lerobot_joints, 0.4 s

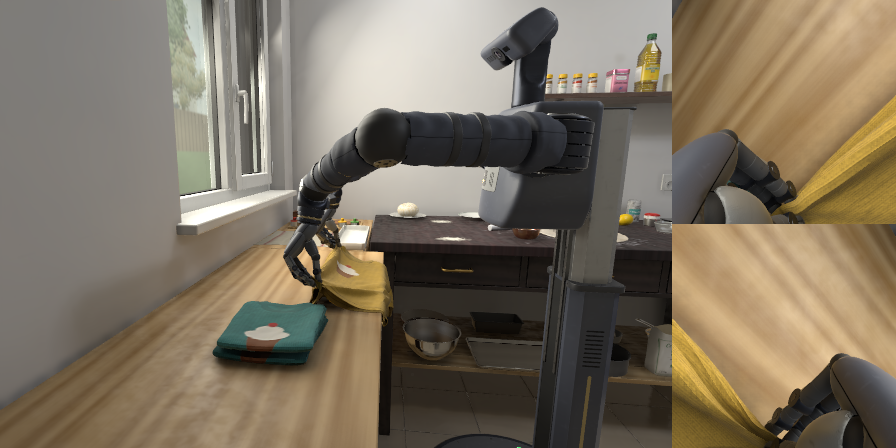R joints 94 42 -114 89 80 -71 44, 543 -263 915, -48 -21 -85, 87 0 -49, 0, tips 15 36 125, 21 52 126, 1 51 127, -13 47 122, -28 49 110. L joints 93 22 -111 84 82 -75 57, 544 116 917, -47 21 -86, -88 0 48, 0, tips 16 -38 125, 22 -53 126, 5 -51 127, -13 -47 122, -28 -49 109. Torso joints 731. Base. Camera 378 980 1206, 13 -98 -17, -99 -13 0
{"right_j1.pos": 94.4, "right_j2.pos": 41.8, "right_j3.pos": -113.6, "right_j4.pos": 88.9, "right_j5.pos": 80.5, "right_j6.pos": -71.1, "right_j7.pos": 43.6, "right_grip.pos": 0, "right_thumb_x.pos": 14.8, "right_thumb_y.pos": 36.5, "right_thumb_z.pos": 125.4, "right_index_x.pos": 21.4, "right_index_y.pos": 52.3, "right_index_z.pos": 126.2, "right_middle_x.pos": 1.2, "right_middle_y.pos": 51.4, "right_middle_z.pos": 126.5, "right_ring_x.pos": -12.8, "right_ring_y.pos": 47.4, "right_ring_z.pos": 121.6, "right_little_x.pos": -28.1, "right_little_y.pos": 49.3, "right_little_z.pos": 109.5, "left_j1.pos": 92.8, "left_j2.pos": 22.5, "left_j3.pos": -110.9, "left_j4.pos": 84.0, "left_j5.pos": 82.0, "left_j6.pos": -75.0, "left_j7.pos": 57.2, "left_grip.pos": 0, "left_thumb_x.pos": 15.5, "left_thumb_y.pos": -38.3, "left_thumb_z.pos": 125.2, "left_index_x.pos": 22.0, "left_index_y.pos": -53.1, "left_index_z.pos": 126.2, "left_middle_x.pos": 4.8, "left_middle_y.pos": -50.7, "left_middle_z.pos": 127.3, "left_ring_x.pos": -12.6, "left_ring_y.pos": -46.8, "left_ring_z.pos": 122.0, "left_little_x.pos": -27.8, "left_little_y.pos": -48.9, "left_little_z.pos": 109.1, "t1.pos": 730.5, "forward.pos": 0.0, "left.pos": 0.0, "turn_left.pos": 0.0}

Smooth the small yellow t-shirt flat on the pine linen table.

{"right_j1.pos": 93.5, "right_j2.pos": 39.8, "right_j3.pos": -114.1, "right_j4.pos": 84.9, "right_j5.pos": 81.1, "right_j6.pos": -69.5, "right_j7.pos": 42.0, "right_grip.pos": 0, "right_thumb_x.pos": 20.6, "right_thumb_y.pos": 77.7, "right_thumb_z.pos": 102.7, "right_index_x.pos": 18.3, "right_index_y.pos": 26.6, "right_index_z.pos": 113.3, "right_middle_x.pos": 4.9, "right_middle_y.pos": 38.4, "right_middle_z.pos": 119.2, "right_ring_x.pos": -12.8, "right_ring_y.pos": 47.3, "right_ring_z.pos": 121.6, "right_little_x.pos": -27.9, "right_little_y.pos": 49.8, "right_little_z.pos": 109.5, "left_j1.pos": 91.3, "left_j2.pos": 21.0, "left_j3.pos": -110.8, "left_j4.pos": 79.8, "left_j5.pos": 82.0, "left_j6.pos": -74.2, "left_j7.pos": 54.9, "left_grip.pos": 0, "left_thumb_x.pos": 20.6, "left_thumb_y.pos": -79.1, "left_thumb_z.pos": 102.8, "left_index_x.pos": 18.7, "left_index_y.pos": -30.4, "left_index_z.pos": 115.1, "left_middle_x.pos": 5.0, "left_middle_y.pos": -35.7, "left_middle_z.pos": 119.1, "left_ring_x.pos": -12.6, "left_ring_y.pos": -46.7, "left_ring_z.pos": 122.0, "left_little_x.pos": -27.8, "left_little_y.pos": -48.9, "left_little_z.pos": 109.1, "t1.pos": 729.0, "forward.pos": 0.0, "left.pos": 0.0, "turn_left.pos": 0.0}
